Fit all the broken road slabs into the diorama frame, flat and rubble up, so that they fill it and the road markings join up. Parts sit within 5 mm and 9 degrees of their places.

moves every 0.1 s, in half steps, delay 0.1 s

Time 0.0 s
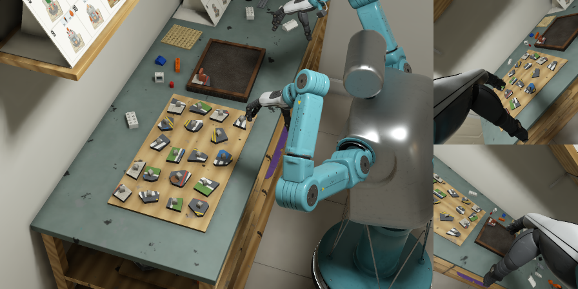C546 R565797657500600500411500546096t515488623i521606624m504606625e625785697 L543810566500600500589500455096t515512623i521394624m504394625e557813504

hold
B502502502
B508508508
B516517517
B524525525
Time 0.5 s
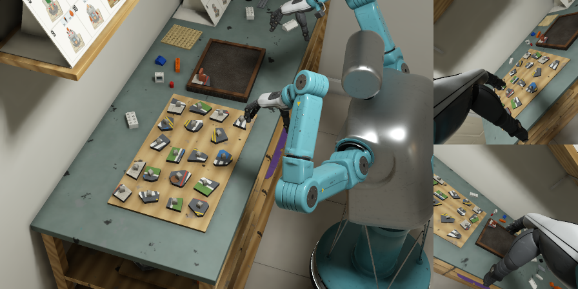C546 R559797653500600500410500543096t515488623i521606624m504606625e618785694 L540810561500600500590500457096t515512623i521394624m504394625e555813499

B530531532
B535537537
B539542542
B542545545
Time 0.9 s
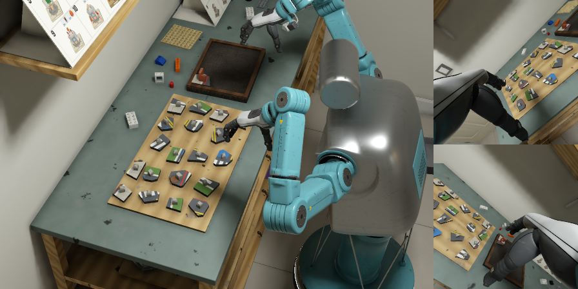C546 R531797633500600500406500533096t515488623i521606624m504606625e585785680 L523810539500600500595500468096t515512623i521394624m504394625e545813479

B543546546
B542546546
B541545545
B539542542
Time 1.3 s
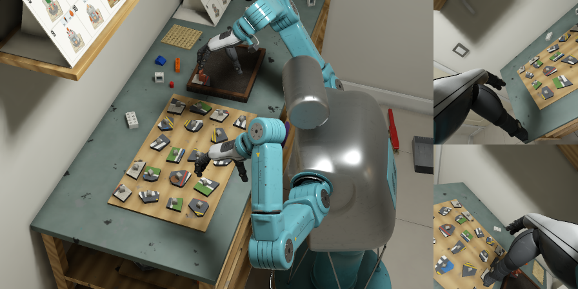C546 R500797602500600500402500519096t515488623i521606624m504606625e547785657 L505810508500600500598500482096t515512623i521394624m504394625e536813453

B534537537
B529531531
B523524525
B516516518
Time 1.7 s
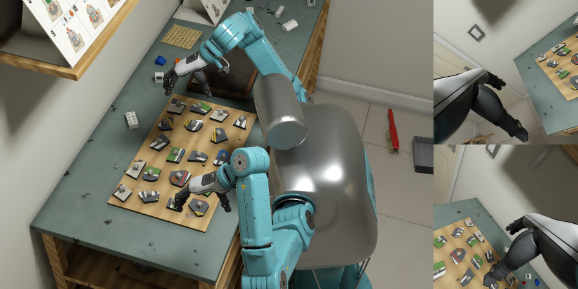C546 R481797578500600500400500509096t515488623i521606624m504606625e522785638 L496810485500600500600500492096t515512623i521394624m504394625e532813433

B508508509
hold
hold
hold
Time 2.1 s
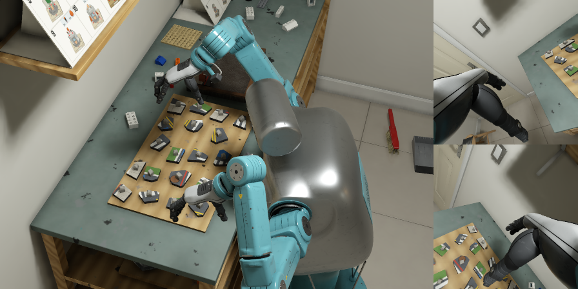C546 R479797575500600500400500507096t515488623i521606624m504606625e519785635 L495810483500600500600500493096t515512623i521394624m504394625e532813430

hold
hold
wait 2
R500502500 L500498500
Re499496503 L502492499e503494501
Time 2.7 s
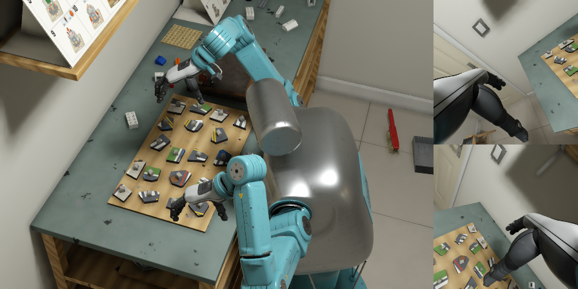C546 R479798575500600500400500507096t515488623i521606624m504606625e519785635 L495810482500600500600500493096t515512623i521394624m504394625e532813430

Re500492504 L503488501e504488500
R500500500e501490506 L503484501e504484500
Re502488508 L500480500e503482501
Re502486508 L500476500e503478501
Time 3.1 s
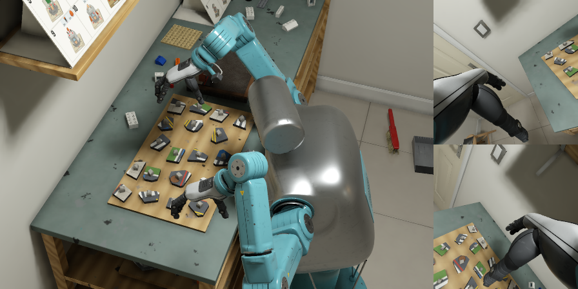C546 R479798575500600500400500507096t515488623i521606624m504606625e519783636 L495806482500600500600500493096t515512623i521394624m504394625e533809431

R498502501e503482510 L502472499e504474500
Re506480511 L502468499e505470502
R500502500e506478511 L500466500e505468502
Re503478510 L500464500e504464503
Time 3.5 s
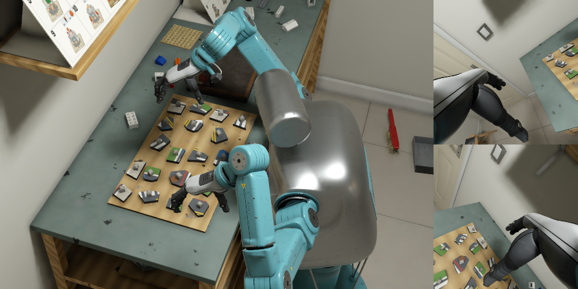C546 R479798575500600500400500507096t515488623i521606624m504606625e520779638 L496800482500600500600500493096t515512623i521394624m504394625e534803431

Re506474511 L500460500501500502500e505462502
Re506474511 L500458500e505460502
Re505474509 L500456500e505458504
Re505474509 L500456500e503458505
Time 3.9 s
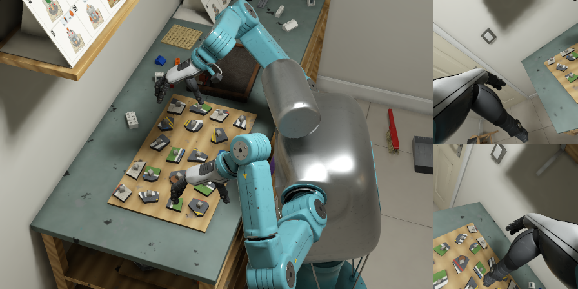C546 R479798575500600500400500507096t515488623i521606624m504606625e521773640 L496789482500600500600500493096t515512623i521394624m504394625e535794432

Re506474508 L500456500e503458505
Re506474508 L500456500e503458505
Re506474506 L500456500e503458505
Re506474506 L498456501e503458505
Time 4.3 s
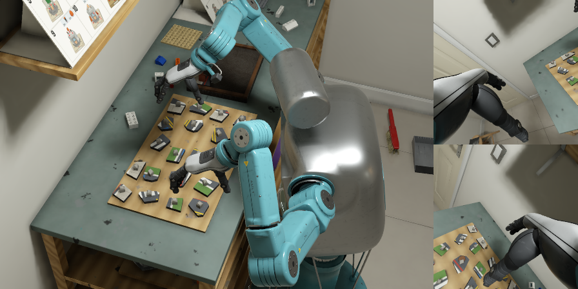C546 R479798575500600500400500507096t515488623i521606624m504606625e523767642 L496781482500600500600500493096t515512623i521394624m504394625e536785433

Re505474504 L498458501e503460505
Re505474504 L500462500e502462504
R500500500e505472504 L500464500e505462502
Re505472504 L500466500e509460500
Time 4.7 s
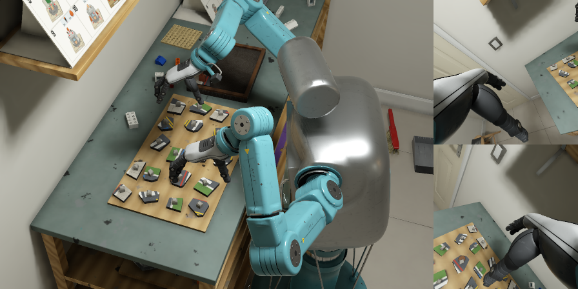C546 R479798575500600500400500507096t515488623i521606624m504606625e524761643 L496772482500600500600500493096t515512623i521394624m504394625e536777433

Re505474504 L498468501e507464501
R500498500e504478503 L497472499e504470503
Re503484501 L497476499e502476504
Re503488501 L498478501e502478504
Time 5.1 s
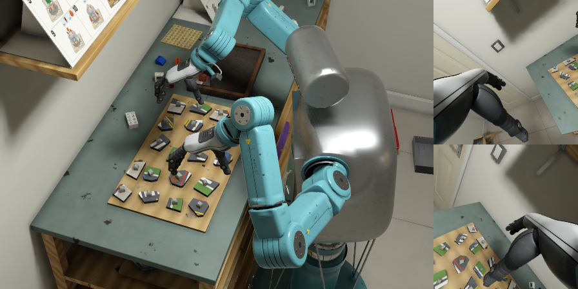C546 R479798575500600500400500507096t515488623i521606624m504606625e524757643 L495766482500600500600500493096t515512623i521394624m504394625e537770434

Re503490501 L500482500e500482504
Re503490501 L500486500e499486503
L500492500499500498500e496494502
R502498499 Le500496500
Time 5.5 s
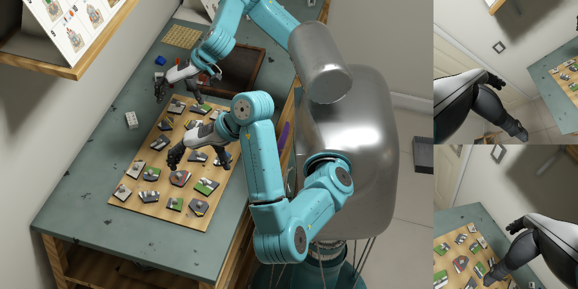C546 R479798575500600500400500507096t515488623i521606624m504606625e525755643 L495763482500600500600500493096t515512623i521394624m504394625e537767434

L498500501
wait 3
Rm500499500
Ri498500500m500485500
Ri496500500m500453485
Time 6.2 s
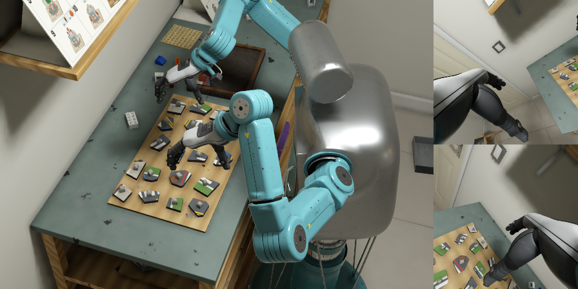C546 R479798575500600500400500507096t515488623i521606624m504605625e525755643 L495763482500600500600500493096t515512623i521394624m504394625e537767434

Ri495500500m501445465
Rm502458453
Ri498500500m502482464
hold
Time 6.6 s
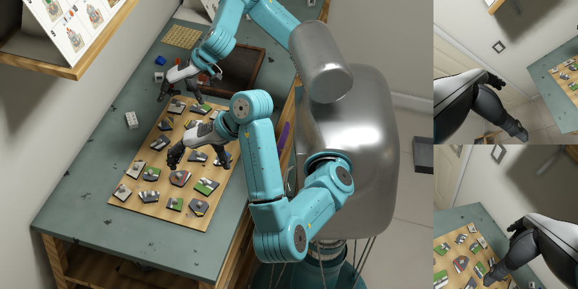C546 R479797575500600500400500507072t515488623i516604624m506545580e525755643 L495763482500600500600500493096t515512623i521394624m504394625e537767434

hold
hold
Re489516501
Re475540500
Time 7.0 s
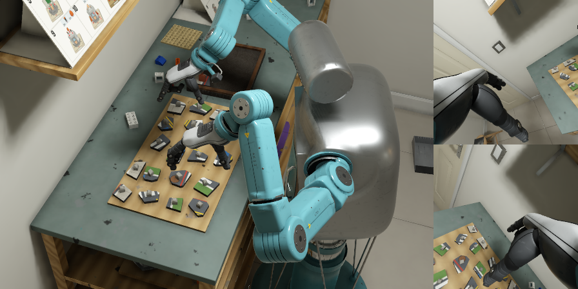C546 R479797575500600500400500507072t515488623i516605624m506543575e524756643 L495763482500600500600500493096t515512623i521394624m504394625e537767434

Re466558500
Re463566495
Re464568487
Re467564486
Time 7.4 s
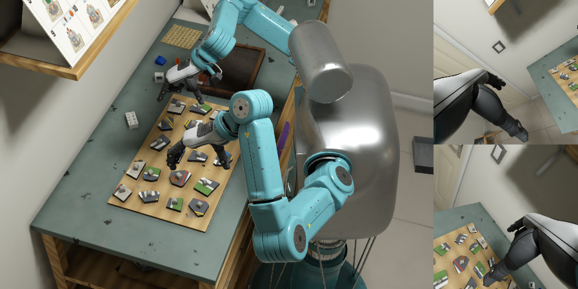C546 R479797575500600500400500507072t515488623i516605624m506543575e517769643 L495763482500600500600500493096t515512623i521394624m504394625e537767434

Re471566479
Re473566476
Re480554475
hold
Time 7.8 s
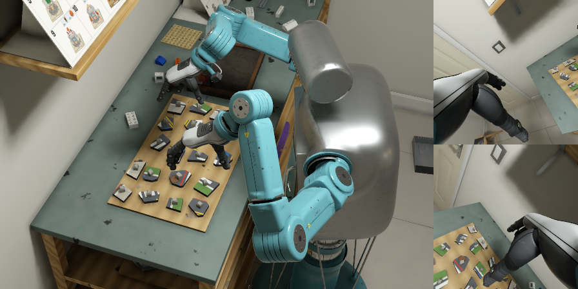C546 R479797575500600500400500507072t515488623i516605624m506543575e511782638 L495763482500600500600500493096t515512623i521394624m504394625e537767434

hold
hold
hold
R489518501t500503501i500497501e502502508
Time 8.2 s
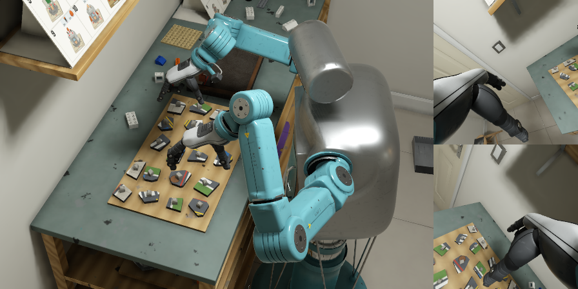C546 R479797575500600500400500507072t515488623i516605624m506543575e511783637 L495763482500600500600500493096t515512623i521394624m504394625e537767434

R476542501t500508501i500492501e506502520
R459572504t500511501i500489501e511498528
R448592505500502500500t500512500i500488500e509504525 L500500500
R440608507t500512500i500487500e501532515
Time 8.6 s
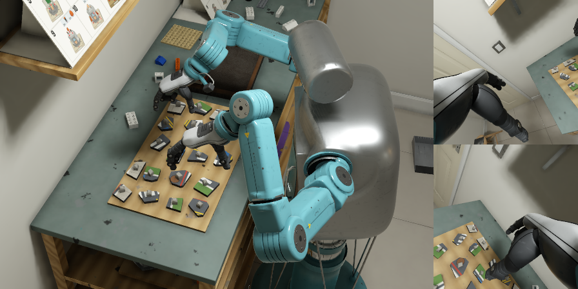C546 R471811575500600501400500508054t515499624i516593625m506543575e512783642 L495763482500600500600500493096t515512623i521394624m504394625e537767434

R436616507t500512500i500487500
R434618508498502501500t500514500i500487500
R436616507t500513500i500487500
R436616507t500511500i500488500
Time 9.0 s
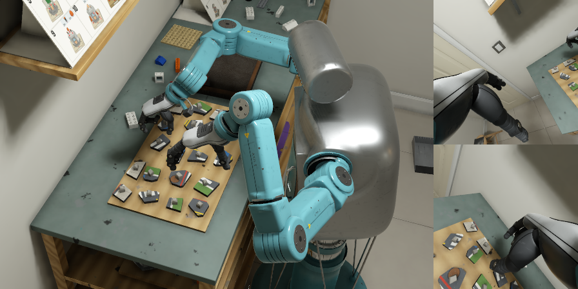C546 R457836577501600500400501509030t515515624i516577625m506543575e511795642 L495763482500600500600500493096t515512623i521394624m504394625e537767434

R437616509t500509500i500490500
R441608509t500508500i500496500
R449594507498502501500t500498500
R462570505t500506498i500491498m500500498
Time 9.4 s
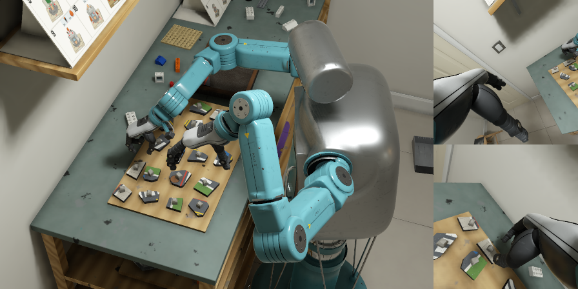C546 R444861579501600500400501510019t515522624i516569625m506543574e511806637 L495763482500600500600500493096t515512623i521394624m504394625e537767434

R475546504t500501500i499499500m500501500
R488524502t500505499i500497499
Rt501515497i502488497m500500498
Rt500499500i500501500m500500501
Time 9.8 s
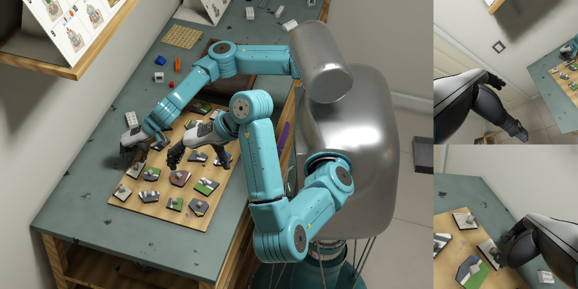C546 R441865579500600500400501510009t516529623i516562624m506544574e511809635 L495763482500600500600500493096t515512623i521394624m504394625e537767434

Rt500506499i500494499m500500499
R500502500t499494502i498508502m500500501
R500514500
R501526502t500497501i500505501
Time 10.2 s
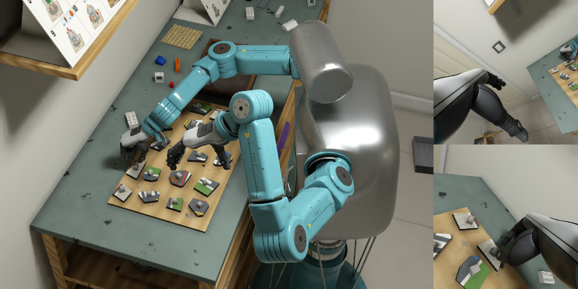C546 R441867579500600500400500510011t515528624i515565625m506544574e511810635 L495763482500600500600500493096t515512623i521394624m504394625e537767434

R501530502i500502501
R500526500501500502500t500502500i500498500
R500520500i500499500
R500512500t500502500m500500499
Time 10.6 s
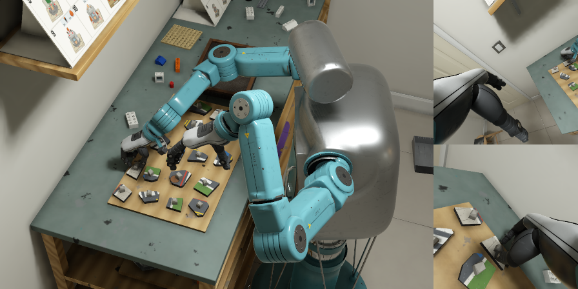C546 R442872580500600500400500510010t515530624i515564625m506544574e511813635 L495763482500600500600500493096t515512623i521394624m504394625e537767434

R500506500t500501500i500499500m499500500
Rm500500499
Ri500499500
Rt500501500i500499500m500500501
Rt500504500i500496500
Ri500496500
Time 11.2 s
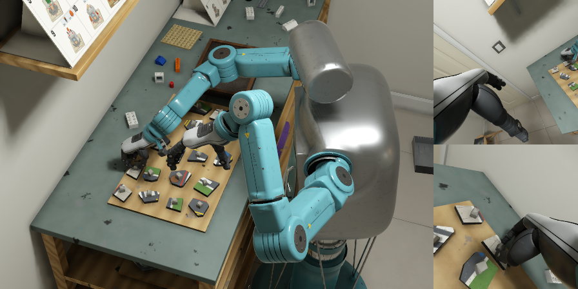C546 R442872580500600500400500510008t515531624i516563625m506544573e511813634 L495763482500600500600500493096t515512623i521394624m504394625e537767434

Rt500504500i500495500
Rt500504500i501495500
Rt500501500i500498500
R500498500i500499499m500500499
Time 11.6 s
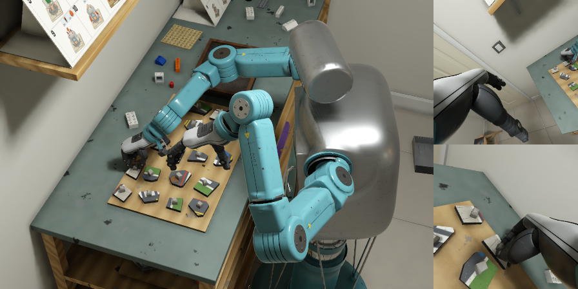C546 R441872580499600500400499510003t515534625i516560626m506544574e511813634 L495763482500600500600500493096t515512623i521394624m504394625e537767434

R500482500m500500498
R500462500
R500436500
R500418500m500500499
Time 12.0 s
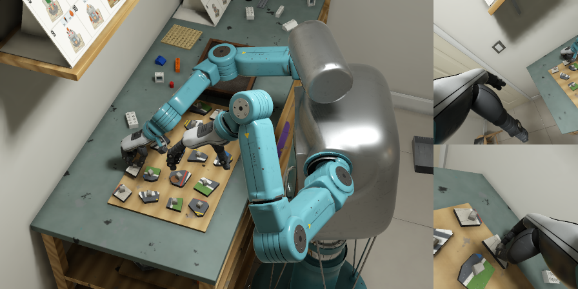C546 R442867580499600500400499510004t515533625i516560625m506544573e511809636 L495763482500600500600500493096t515512623i521394624m504394625e537767434

R500420500
R500438500t500502499
R500466500
hold
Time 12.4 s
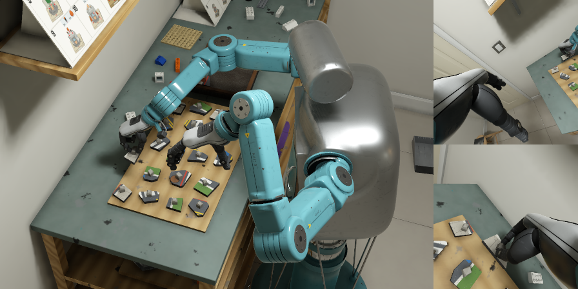C546 R441852580499600500400499510003t515533624i516560625m506544572e510802637 L495763482500600500600500493096t515512623i521394624m504394625e537767434

hold
R500500500
B499499500
B497494504
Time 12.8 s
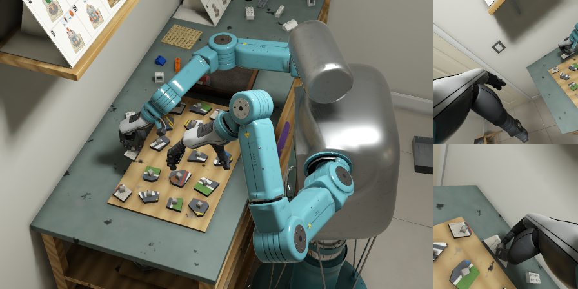C546 R442851580500600500400500510003t515534624i516560625m506544572e510802637 L495763482500600500600500493096t515512623i521394624m504394625e538767434

B493484510
B489472517
B485462523
B482454528
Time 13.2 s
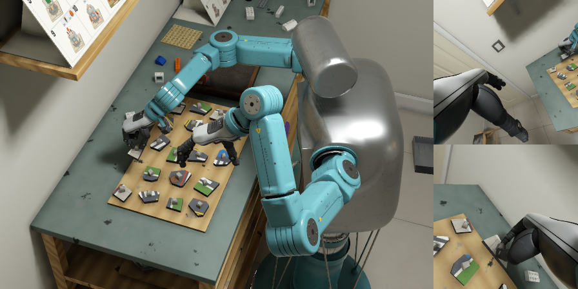C546 R447851584500600500400500504003t515534624i516560625m506544572e511802643 L506763490500600500600500499096t515512623i521394624m504394625e549767442

B480448532
B478444535
B478442536
B478442535
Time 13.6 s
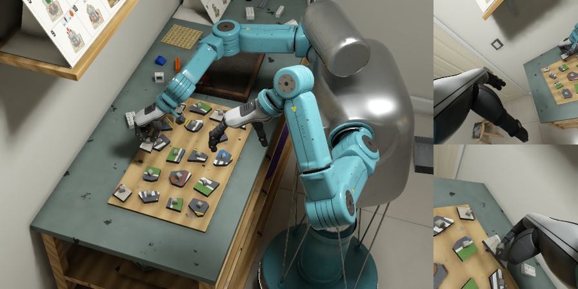C546 R455851592499600500400499493003t515534624i516560625m506544572e513802658 L525763505500600500599500510096t515512623i521394624m504394625e572767462

B479445534
B481451531
B484458526
B487467521
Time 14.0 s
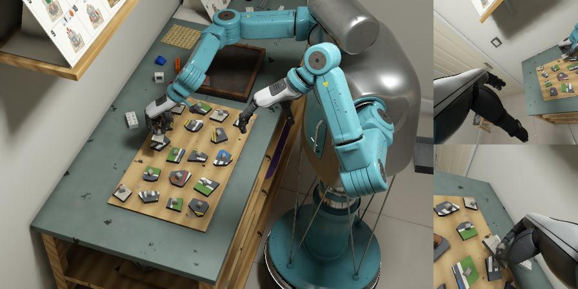C546 R461851599499600500401499485003t515534624i516560625m506544572e513802671 L537763519500600500598500518096t515512623i521394624m504394625e590767482

B490477515
B495489507
hold
hold
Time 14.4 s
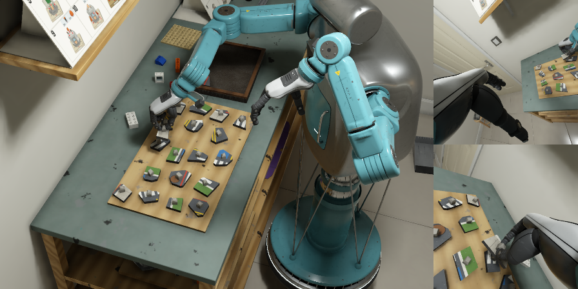C546 R463851602499600500402499482003t515534624i516560625m506544572e513802675 L542763523500600500598500521096t515512623i521394624m504394625e595767488

hold
hold
hold
hold
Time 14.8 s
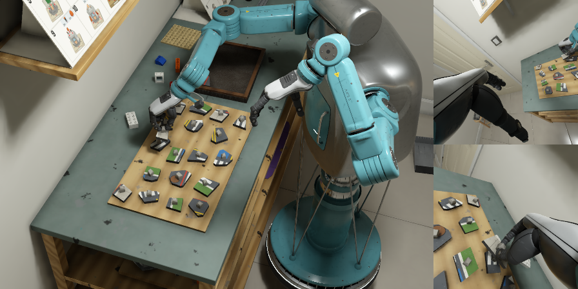C546 R463851601499600500402499482003t515534624i516560625m506544572e513802675 L541763523500600500598500521096t515512623i521394624m504394625e595767488

hold
Re499490498
Re497472499
Re497458499
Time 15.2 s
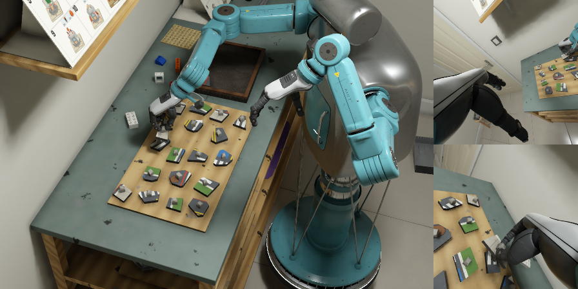C546 R463851601499600500402499482003t515534624i516560625m506544572e513800675 L541763523500600500598500521096t515512623i521394624m504394625e595767488

Re499454498
Re501454493
Re502464495
hold
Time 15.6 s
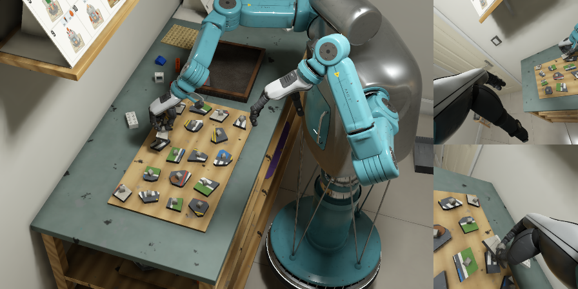C546 R463851601499600500402499482003t515534624i516560625m506544572e513791674 L541763523500600500598500521096t515512623i521394624m504394625e595767488

hold
hold
hold
R500500513500510500500
R500500530500524500500
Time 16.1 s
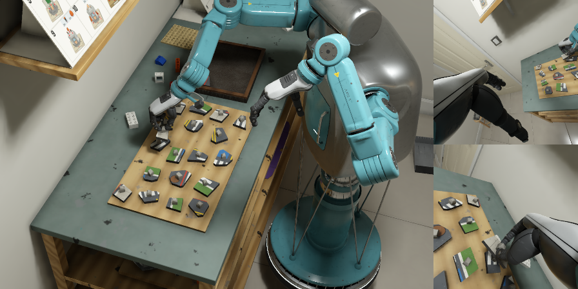C546 R463851602500600500401500485003t515534624i516560625m506544572e513790674 L541763523500600500598500521096t515512623i521394624m504394625e595767488

R501502549500538500500
R502502564500550500500
R503502573500558500500
R506502576502562499500
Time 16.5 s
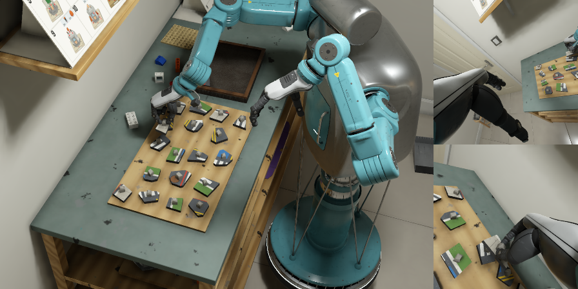C546 R463851613499600499401499514003t515534624i516560625m506544572e513789679 L541763523500600500598500521096t515512623i521394624m504394625e595767488

R510500578502564499500
R513500579502564499500
R514500578502562499500
R516500577502562499500
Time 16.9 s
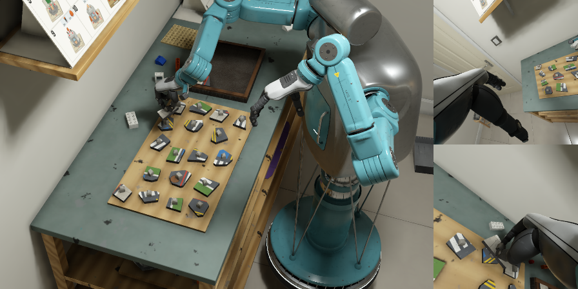C546 R466852630499600500418500557003t515534624i516560625m506544572e513790683 L541763523500600500598500521096t515512623i521394624m504394625e595767488

R518502576502564499500
R520502576501564497500e503494519
R521500573501564497500e506472515
R522500572502562499500e507460512
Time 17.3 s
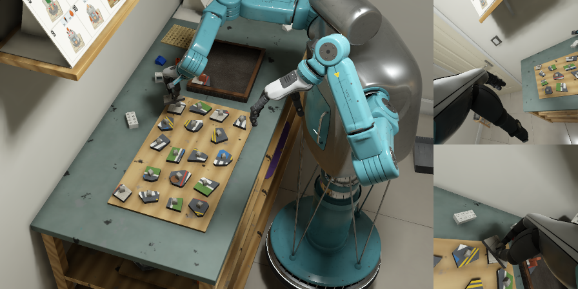C546 R470852646500600500453500588003t515534624i516560625m506544572e514788687 L541763523500600500598500521096t515512623i521394624m504394625e595767488

R524500571500562500500e507468517
R525500568500564500500e508474519
R526498566502564499500e509482520
R528498565501564497500
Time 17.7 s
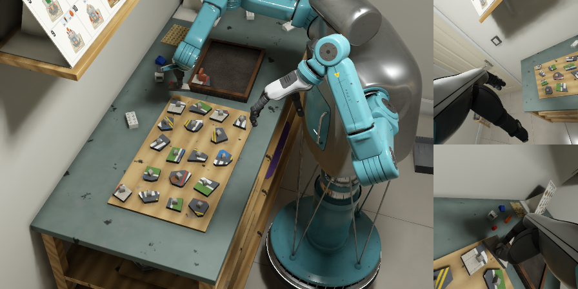C546 R475852661499600500498500600003t515534624i516560625m506544572e516782692 L541763523500600500598500521096t515512623i521394624m504394625e595767488

R527500563499564498500
R527502563500562500500e509500534
R526500561502562499500e511490530
R526498557500562500500
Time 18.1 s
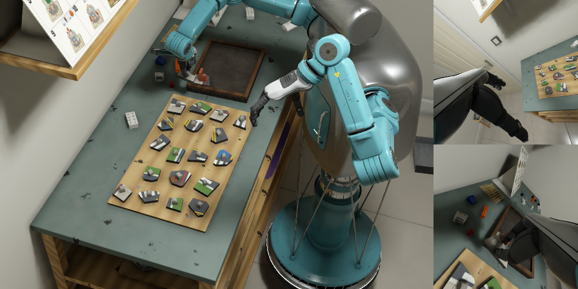C546 R481852675500600500544500590003t515534624i516560625m506544572e518781700 L541763523500600500598500521096t515512623i521394624m504394625e595767488

R526500554500562500500
R527502556499562498500
R525500555499562498500
R523500551502564499500
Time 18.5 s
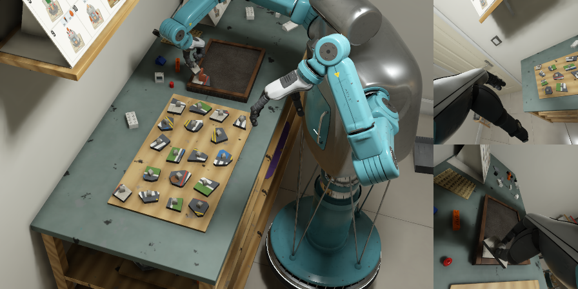C546 R487852687500600500580500560003t515534624i516560625m506544572e523783710 L541763523500600500598500521096t515512623i521394624m504394625e595767488

R522500550502564499500
R520502551500562500500
R518506547500556500500
R516508539500550500500
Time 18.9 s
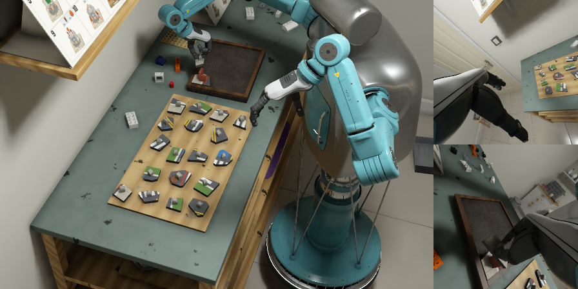C546 R491852698500600500598500517003t515534624i516560625m506544572e528786719 L541763523500600500598500521096t515512623i521394624m504394625e595767488

R511508528499536498500
R506510520499524498500
R503508510500512500500
hold
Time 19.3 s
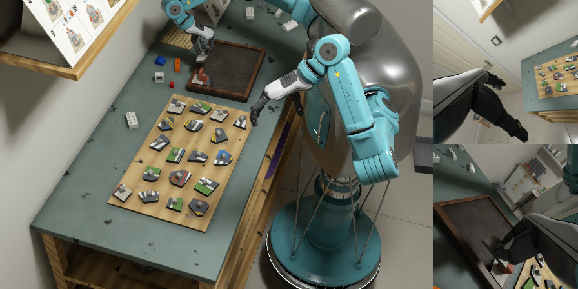C546 R494854703500600500600500492003t515534624i516560625m506544572e531788723 L541763523500600500598500521096t515512623i521394624m504394625e595767488

hold
hold
hold
R499528498e494506494
R499554498e490514490
